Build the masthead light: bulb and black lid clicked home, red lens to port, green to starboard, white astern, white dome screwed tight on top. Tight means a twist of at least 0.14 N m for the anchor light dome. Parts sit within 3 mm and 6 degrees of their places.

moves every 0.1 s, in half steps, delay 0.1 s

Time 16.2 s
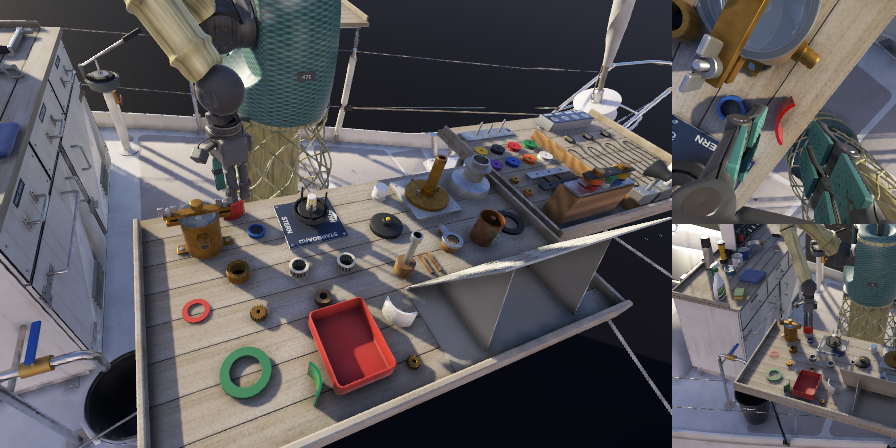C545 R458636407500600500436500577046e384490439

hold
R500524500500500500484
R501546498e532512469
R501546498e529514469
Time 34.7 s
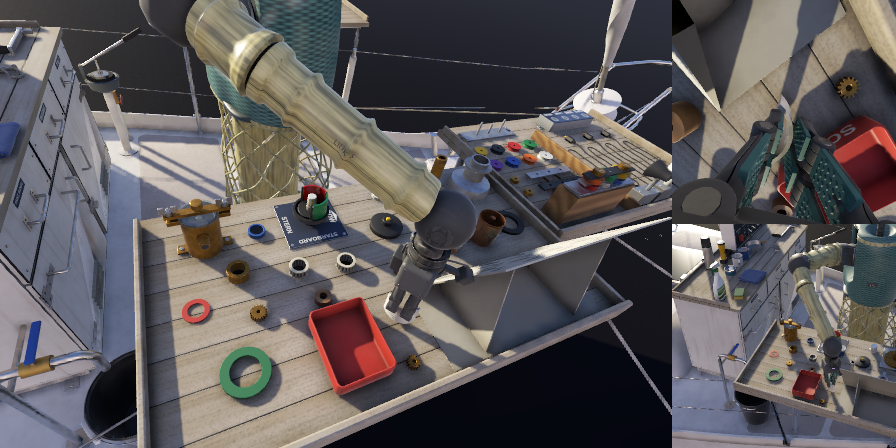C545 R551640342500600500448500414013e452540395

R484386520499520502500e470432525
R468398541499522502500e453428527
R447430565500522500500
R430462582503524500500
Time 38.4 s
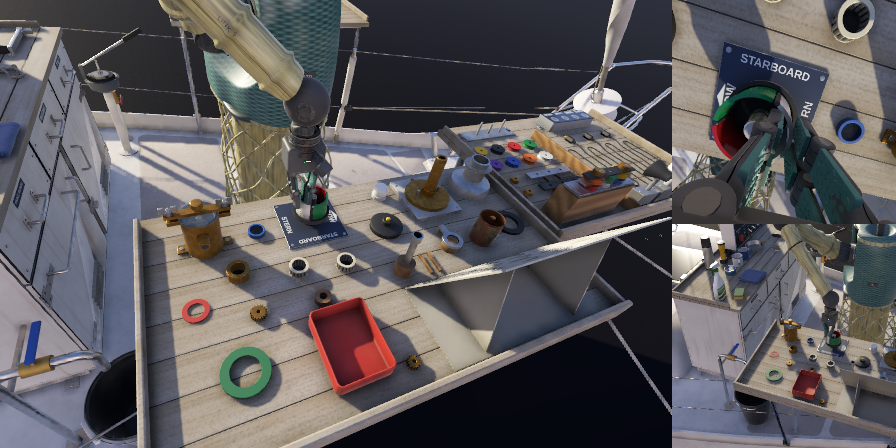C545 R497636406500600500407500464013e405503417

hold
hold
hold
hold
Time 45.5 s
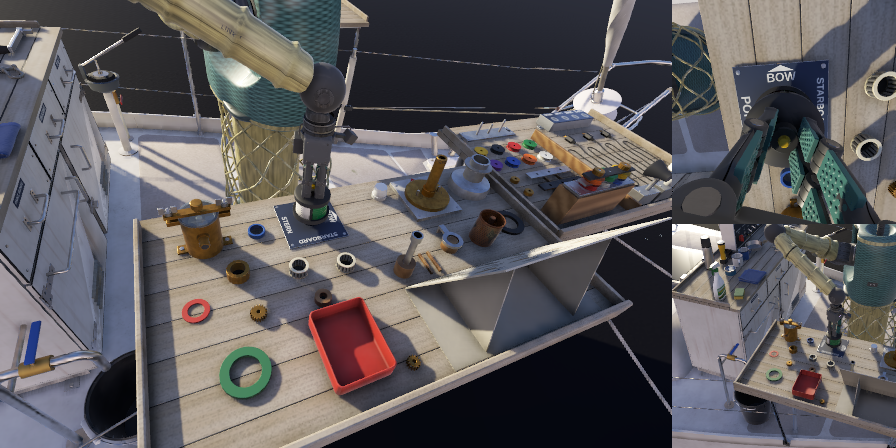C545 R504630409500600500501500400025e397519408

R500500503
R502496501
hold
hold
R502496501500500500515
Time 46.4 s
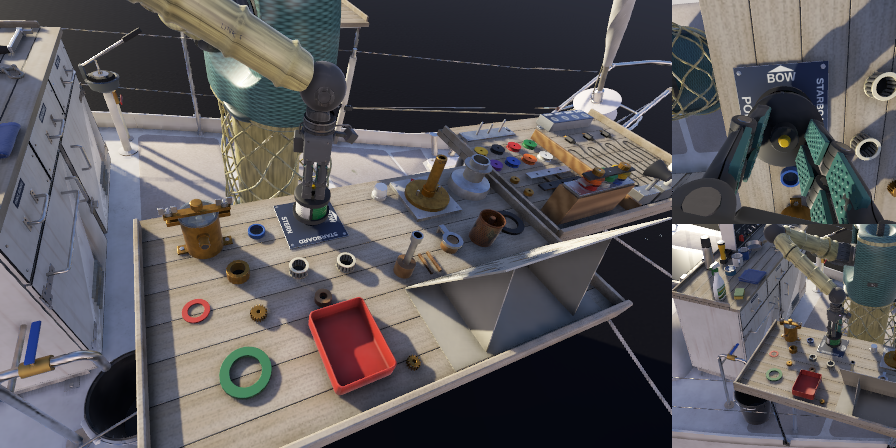C545 R504630409500600500501500400040e396519408

hold
R500476503500498500500
R506452505500492500500
R532440520500474500500e513482506
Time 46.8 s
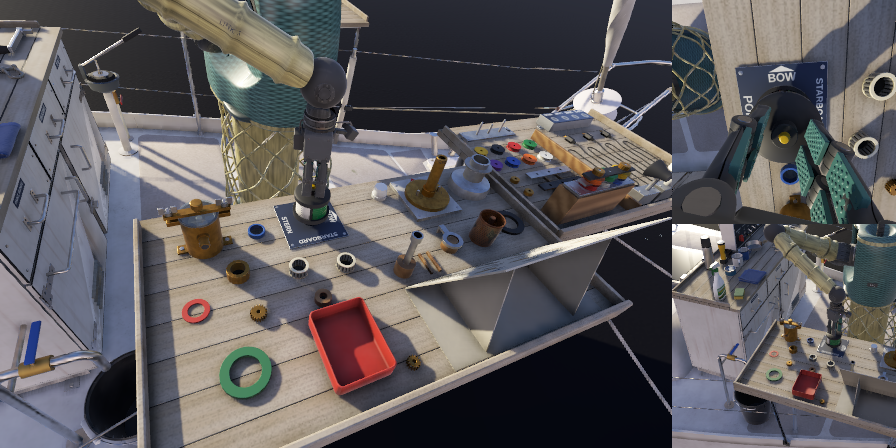C545 R504626409500600500503500400040e395518409

R562442538500456500526e545484497
R584462551502442501500e577486489
R597482561502434501500e598494483
R600496563500430500500e604502480
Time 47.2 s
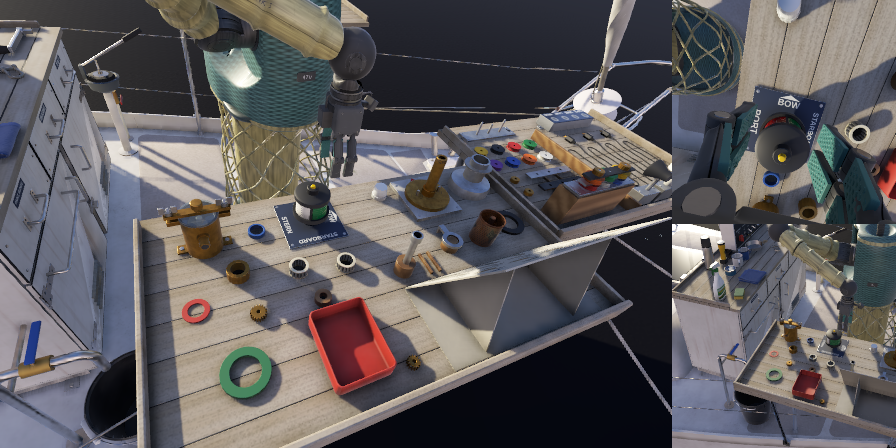C545 R518616418500600500538500407066e404514409

R600502563500428500500e606510482
R599508562501426498500e608518483
R597518561501426498500e606524484
R583546553501430498500e600538482
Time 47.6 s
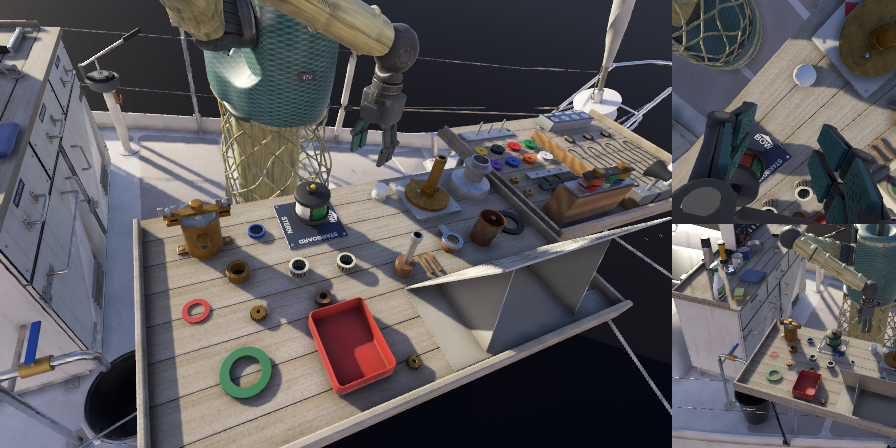C545 R540617431499600500580501441066e428516405

R565576541501438498500e589552478
R537590521500452497500e561556477
R512586507500466497500e534552479
R500564503501480498500e515538484
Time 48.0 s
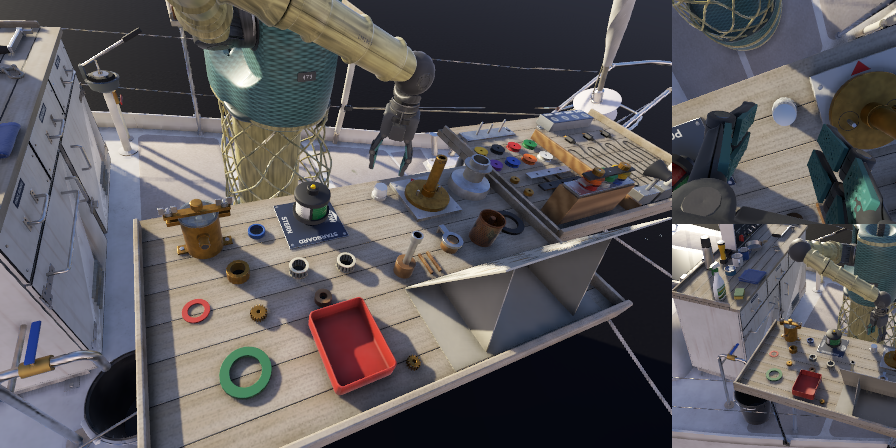C545 R551632439499600500598501479066e447525401

R497538500e507522491
R498516499
R500506500
hold
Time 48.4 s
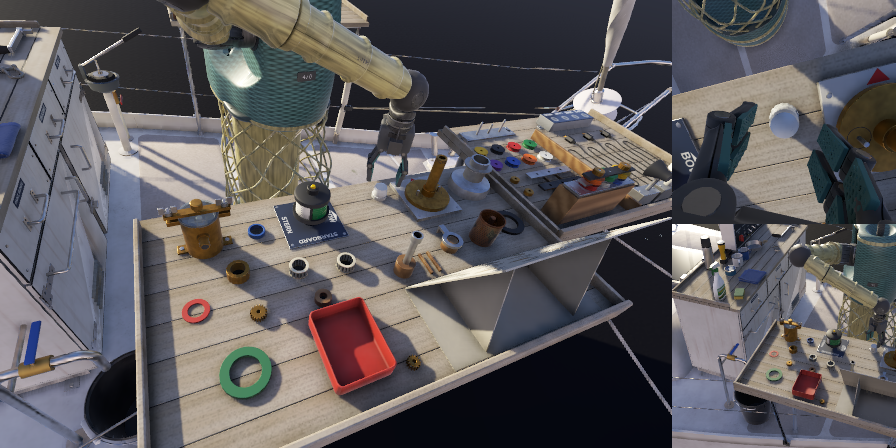C545 R551640439500600500599500485066e450531399

hold
R500520500500500500492
R502542501
R502558501e517528491
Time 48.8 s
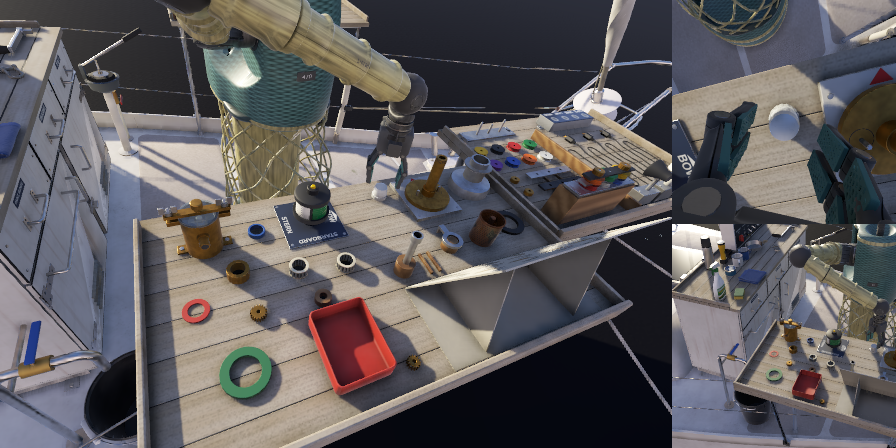C545 R551643439500600500599500484066e451531399

R500558500e517532491
R499544502e513524493
R500526500498500499500e508514496
R500512500
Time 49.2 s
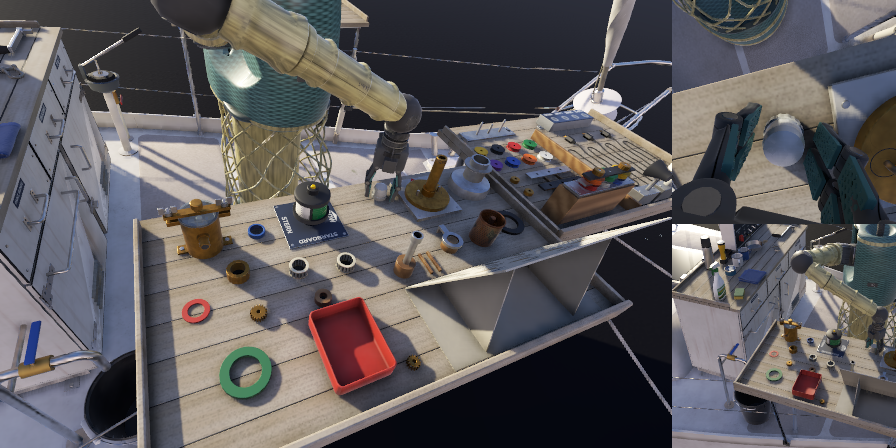C545 R551653439500600500599500484058e455537397

hold
hold
R499500502500500500460
R502500501500500500460
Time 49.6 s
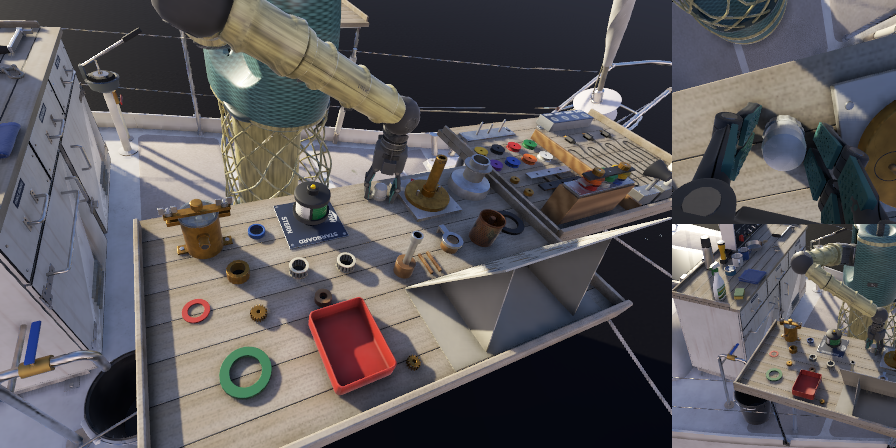C545 R551655439500600500599500484055e455538397

R502500501500500500460
R500500500500500500490
R500500500500500500490
R500498500500500500490
hold
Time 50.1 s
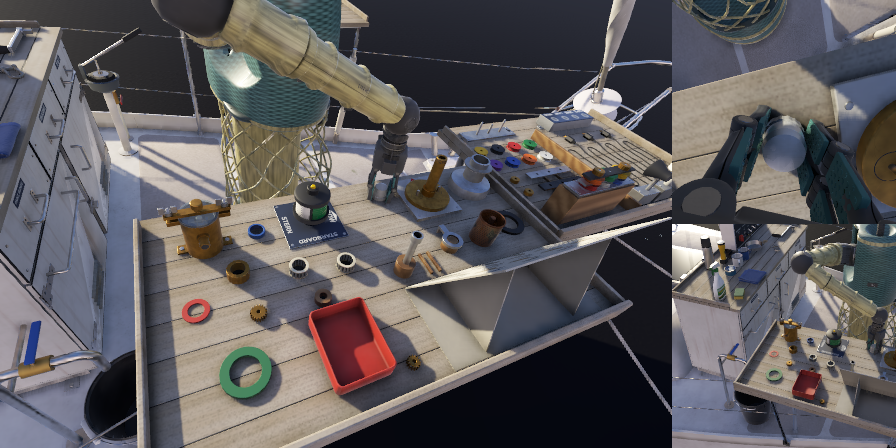C545 R551654439500600500599500484039e455538397

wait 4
R500478500
R500450500500494500500
R502418501500480500500e471468508
R500398500500464500500e461466508
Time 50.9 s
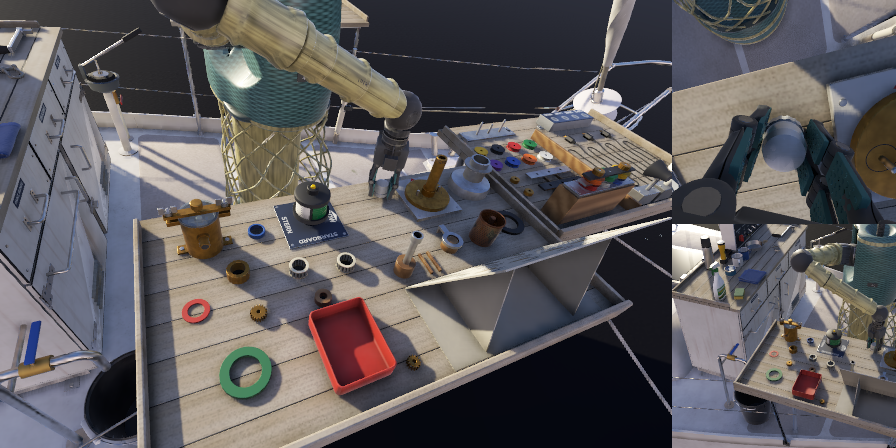C545 R551649439500600500599500486039e453535398

R497388498500452500500e458468508
R489388491500446503500e451470507
R466402478500442503500e430482501
R441420461500438500500e407496495
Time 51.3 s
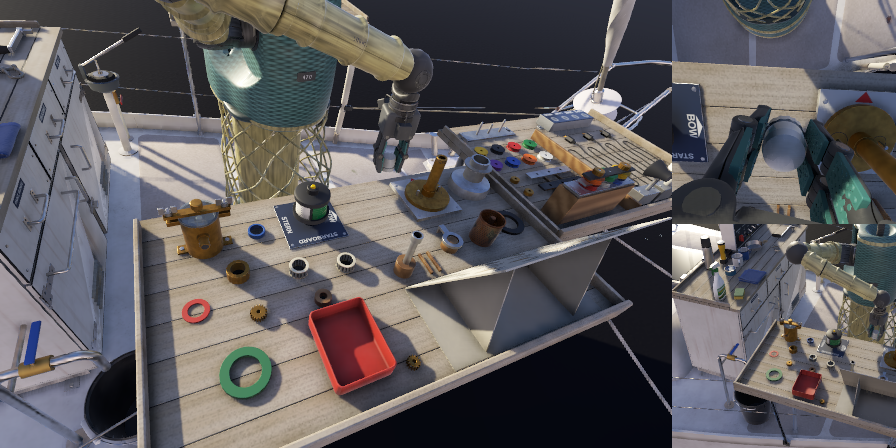C545 R550626438500600500598500519039e444528399

R418450449500436500500e389514489
R405478440502436501500e382532489
R403496439500438503500e382540491
R401502438499440502500e382542499
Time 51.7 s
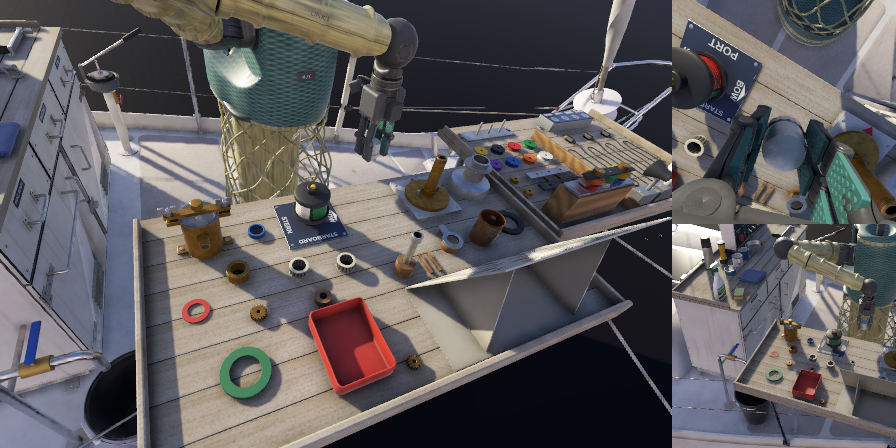C545 R534614428501600500578499562039e420530397

R400504439499444502500e384542505
R402510441499448502500e387544511
R417526450500458503500e411544509
R438538459500470503500e437542506
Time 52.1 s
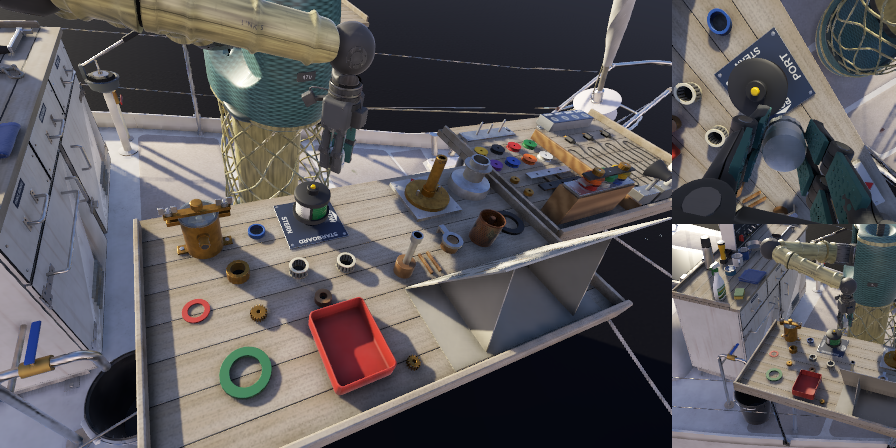C545 R513614414501600500545500589039e394540398

R467540477500484503500
R489530494
R499516502
hold
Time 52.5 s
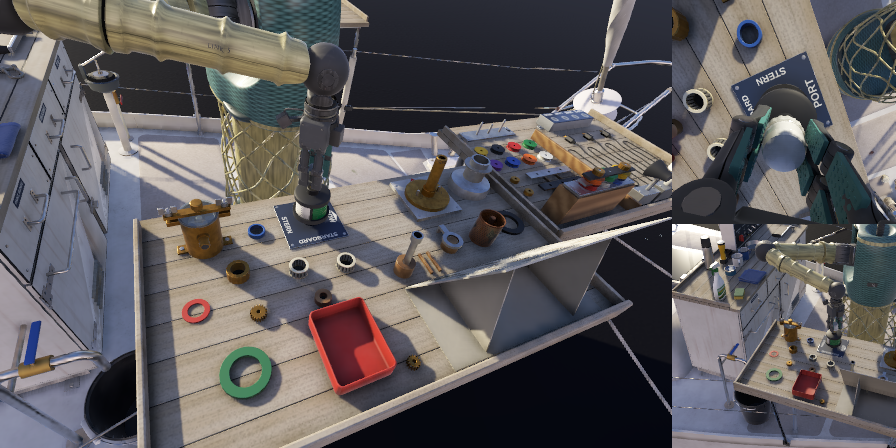C545 R504622408500600501532500595039e386546399

hold
R500506500
R502512501
R502518501
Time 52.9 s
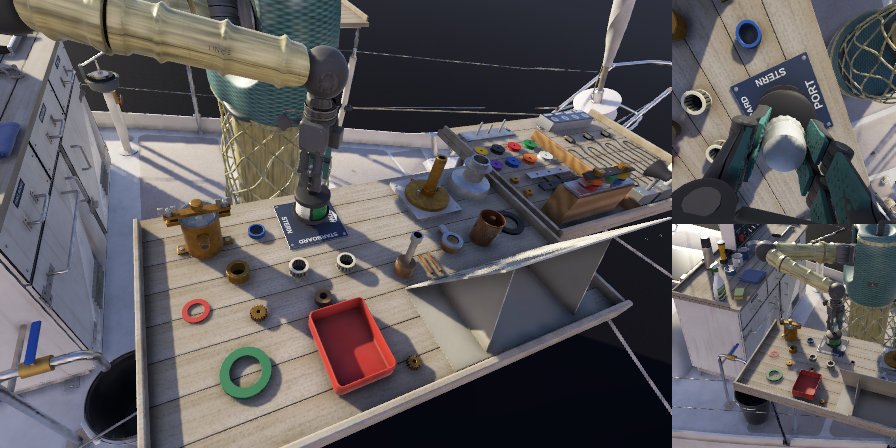C545 R504623408500600500532500595039e386547399

R502522501498500499500
R502520501
R499516502
R500508500
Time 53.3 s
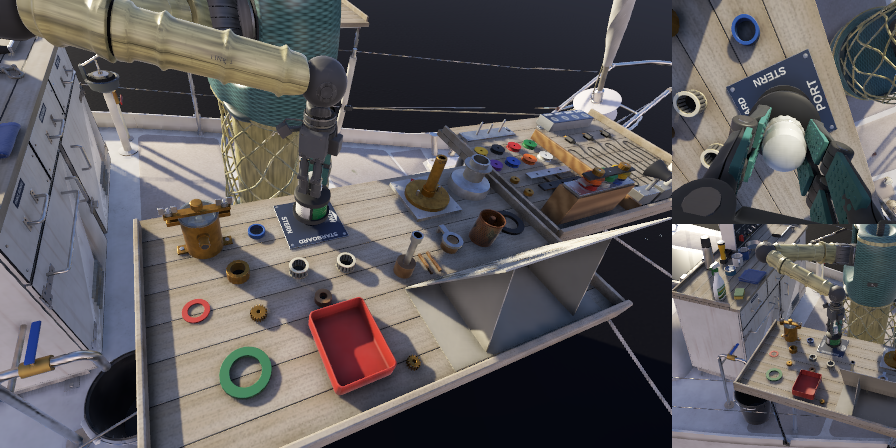C545 R504628409500600500532500595039e386548398

hold
hold
R500504500500544500500e500502500
R500504500500586500500
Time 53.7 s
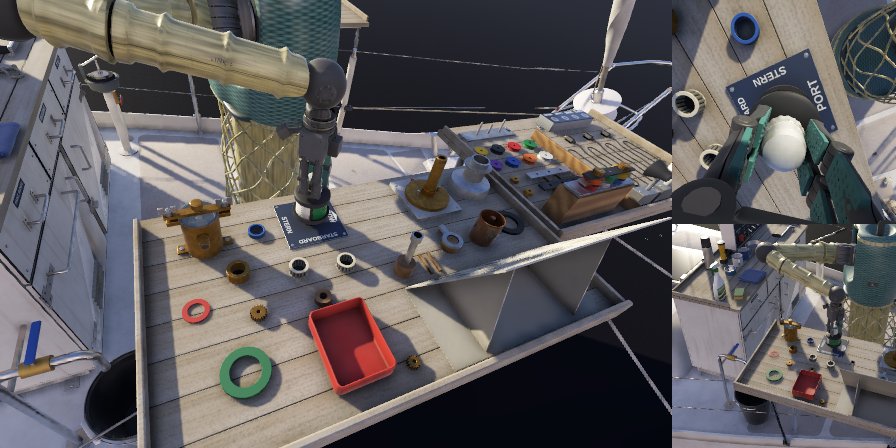C545 R504628409500600500532500595039e386548398

R500504500500602500500e503488502
R500504500500604500500
R500506500500604500500e505486504
R500506500500604500500
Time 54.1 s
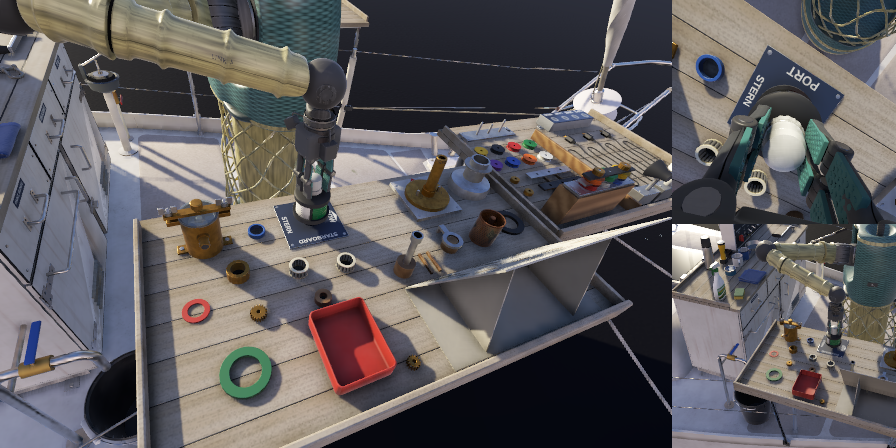C545 R504628409500600500586500551039e387546399

R500506500500604500500e503488502
R502506501500602500500
R502506501500604500500e503486502
R502506501500604500500
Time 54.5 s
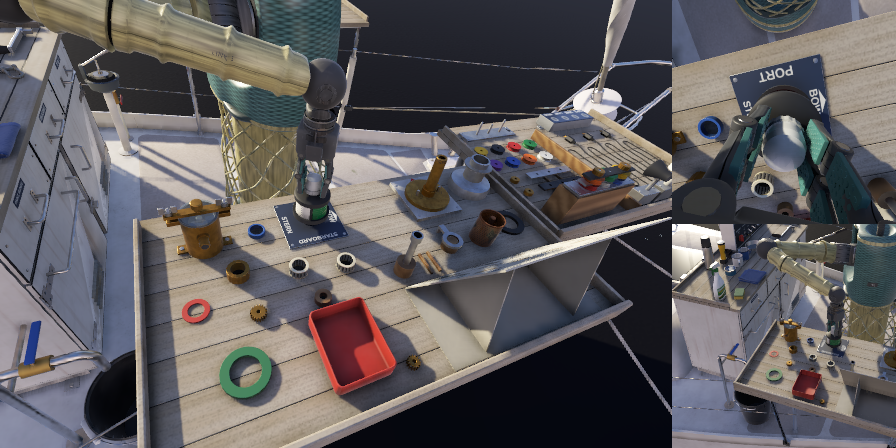C545 R504628409500600500597500476039e387542400

R500506500500604500500e503484505
R500506500500604500500
R500506500500606500500e506484505
R502506501500606500500
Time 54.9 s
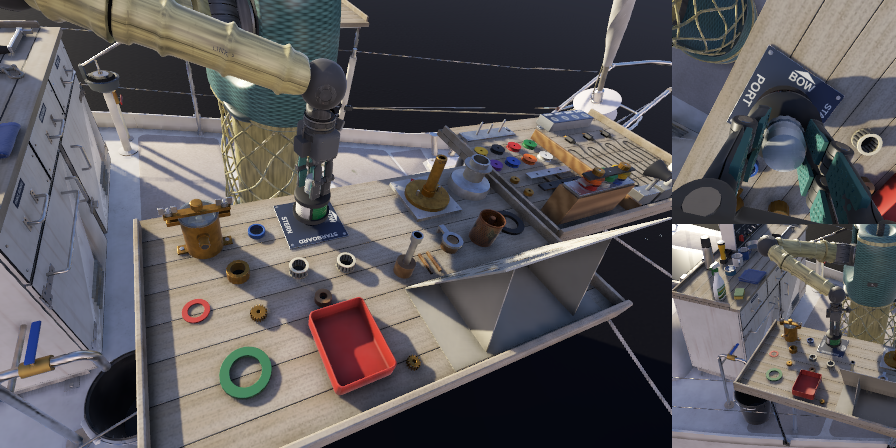C545 R504628409500600500553500415039e388538401

R502506501500602500500e506482505
R502506501500604500500
R502506501500606500500e508480506
R502506501500606500500
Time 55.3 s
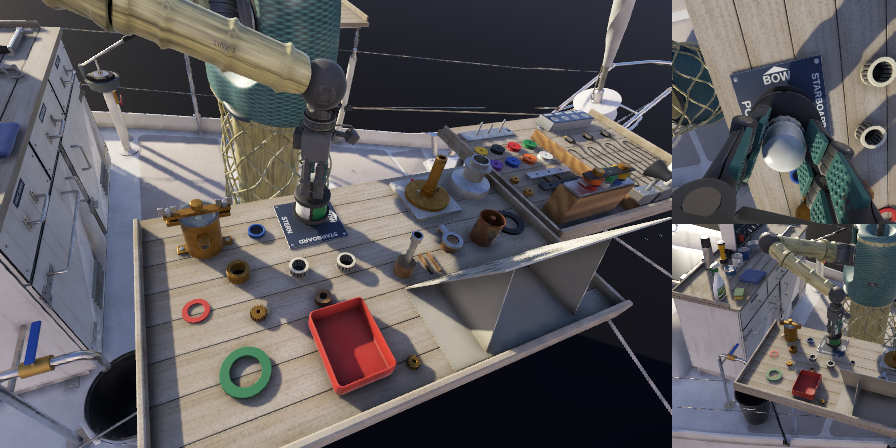C545 R504628409500600500478500402039e390533402

R500506500500604500500e512478507
R500506500500604500500e511480506
R500508500500604500500
R502508501500604500500e515474510
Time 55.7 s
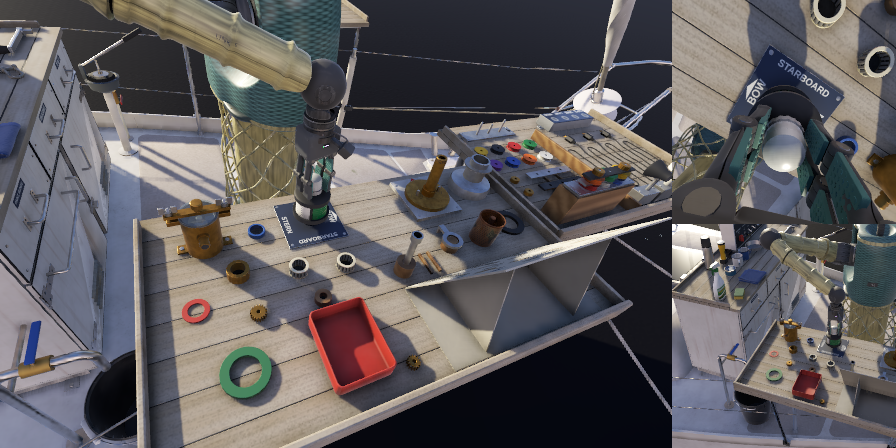C545 R504628409500600500415500447039e391528404

R502508501500606500500e513476510
R500508500500606500500e514472511
R500508500500604500500e519468512
R500508500500606500500e520468513
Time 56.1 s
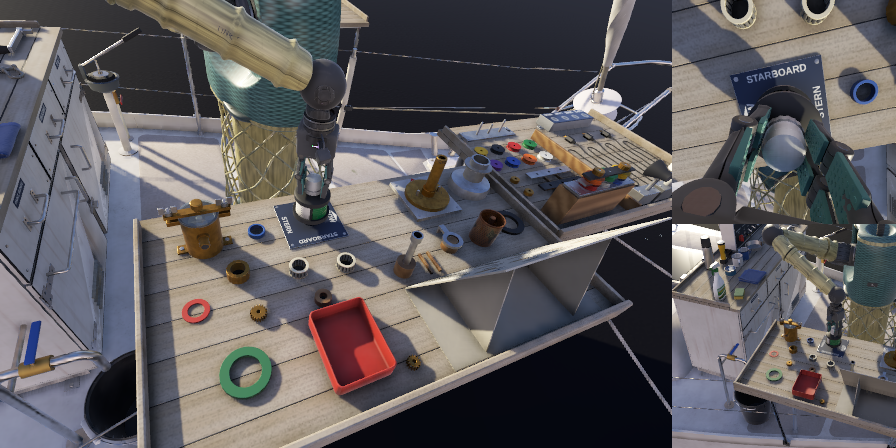C545 R504629409500600500402500522039e394522407

R500508500500606500500e522466514
R500508500500592500500e520470513
R500506500500562500500e515480510
R500506500500542500500
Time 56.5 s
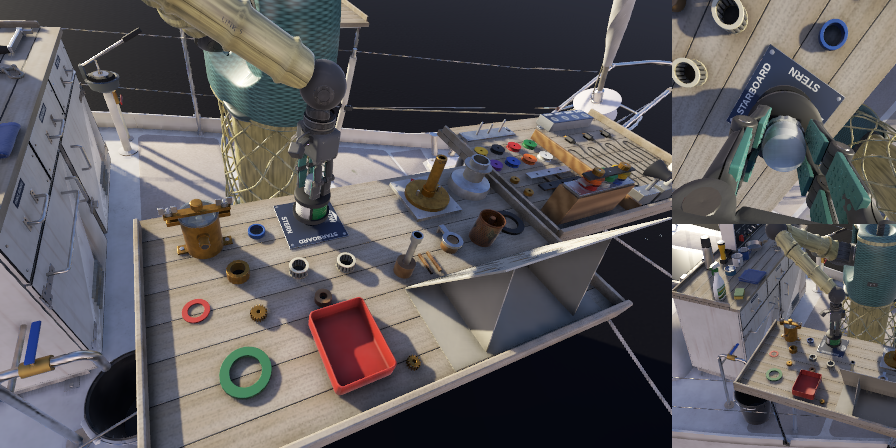C545 R504629409500600500443500582039e398514410

R500506500500534500500
R500506500500532500500e509492505
R500506500500534500500
R500508503500534500500e523470516
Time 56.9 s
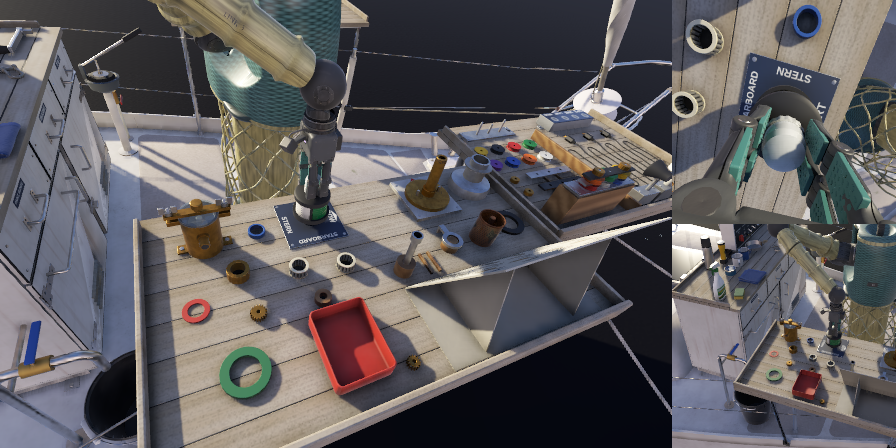C545 R504629408500600500468500595039e400511412

R502508504502532501500e563422547
R502508504502532501500e597388574
R500506503499532502500e608392582
R500506503500532503500e605414577
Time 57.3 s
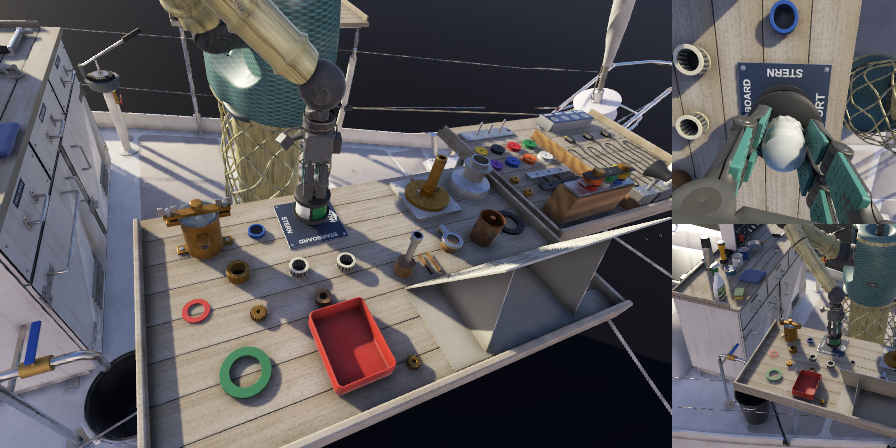C545 R504629408501600500492500600039e411496421

R500506503500532503500e596434568
R500506503499532502500e591446562
R500506503502532501500e584458556
R500506503502532501500e579468552
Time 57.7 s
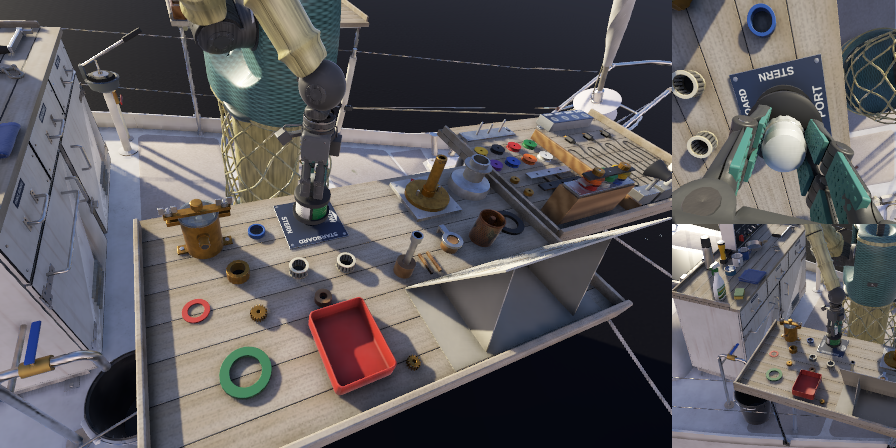C545 R504629408501600500516500599039e430481436

R500506503499524502500
hold
hold
R500506503502500501517
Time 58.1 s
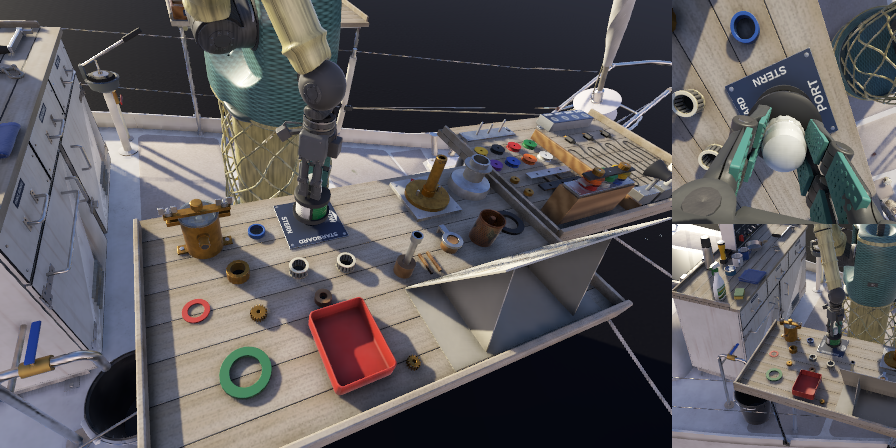C545 R504629408501600500532500595039e440476444

hold
hold
hold
R500498500500490500500
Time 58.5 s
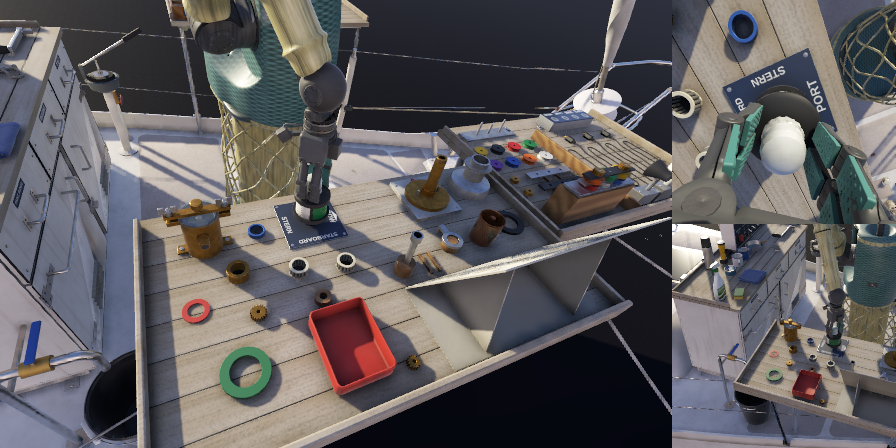C545 R504630409500600501532499595056e440477443

R500496500500446500500
R501496498500402500500e435526457
R500498497498384499500e420540443
R498500499498382499500
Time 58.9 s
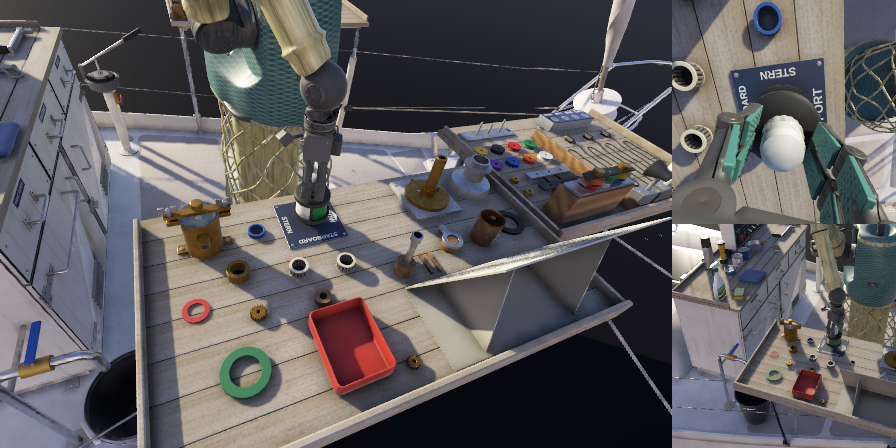C545 R504629409500600500494500600056e433480439

R500500500500382500500e423554439
R502500501500382500500
R500500500500384500500e434562445
R502500501500384500500
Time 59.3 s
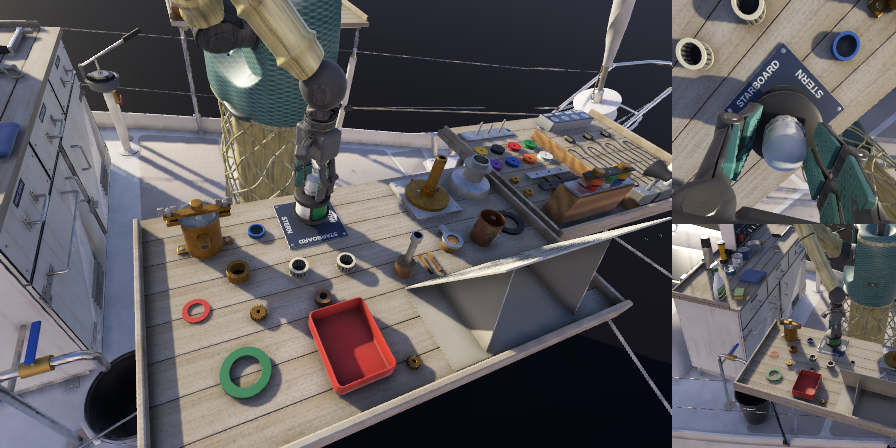C545 R504629408500600500418500557056e417490426

R503500500500386500500e449560458
R502500501502388501500
R500500500502390501500e460554466
R500500500500392500500
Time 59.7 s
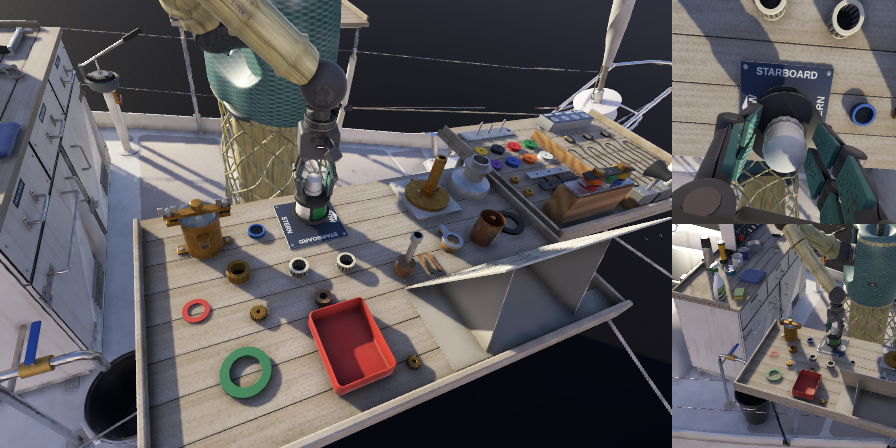C545 R504629408500600500404500473056e406503417

R499502502500392500500e468548472
R500502503500392500500
R502500501500394500500e476542479
R502500501500394500500
